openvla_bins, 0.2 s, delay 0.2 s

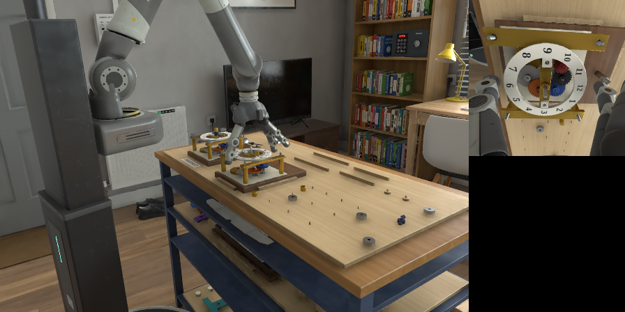R 59 -12 1228, 7 95 31, 85 -22 47, 152, tips 0 -91 177, 30 122 159, 0 91 178, -30 123 159. Base. Camera 461, -5 -95 -30

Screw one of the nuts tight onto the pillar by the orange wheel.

129 118 121 128 128 128 227 128 133 129 128 128 128 128 124 128 128 128 128 128 128 128
